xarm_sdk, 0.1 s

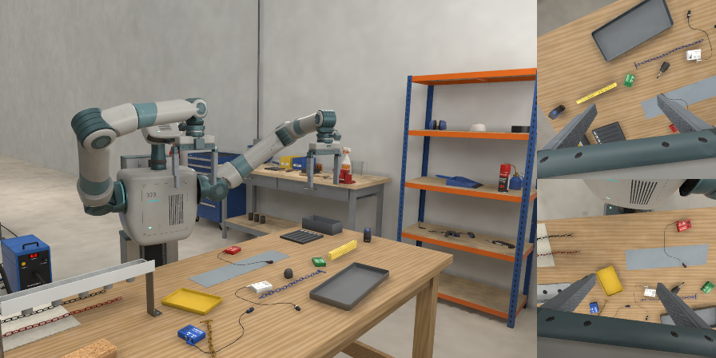R 360 33 372, 0 0 -100, 0 100 0, 128. L 447 552 342, 0 0 -100, 0 -100 0, 128. Base. Camera 1627 -501 600, -82 55 -15, 55 83 1
right.set_servo_cartesian([360.2, 33.2, 371.8, 180.0, -0.2, -180.0])
right.set_gripper_position(850)
left.set_servo_cartesian([446.7, 552.4, 342.1, -180.0, 0.1, 0.0])
left.set_gripper_position(850)
base.move(0.0, 0.0, 0.0)

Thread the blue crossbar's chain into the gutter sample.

right.set_servo_cartesian([360.6, 34.9, 371.6, 180.1, -0.1, -180.0])
left.set_servo_cartesian([447.0, 554.0, 341.2, -180.1, 0.1, 0.0])
base.move(-13.9, 50.7, 2.8)
